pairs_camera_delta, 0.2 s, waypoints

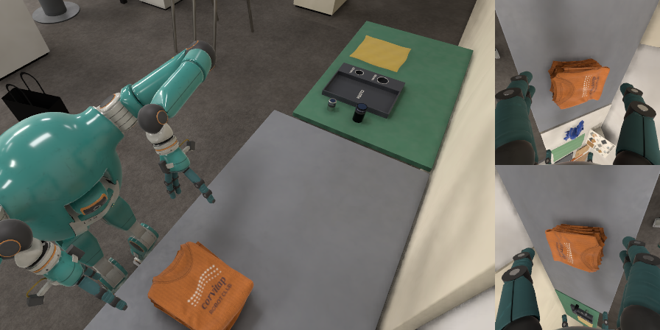R -321 284 722, 47 64 61, -73 -11 68, 126, tips 0 -76 145, 12 74 146, -12 74 147. L -154 82 885, 32 83 46, 77 6 -64, 126, tips 0 75 145, 12 -74 147, -12 -74 146. Base. Camera 1000, 0 -63 -78

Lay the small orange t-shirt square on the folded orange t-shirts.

done
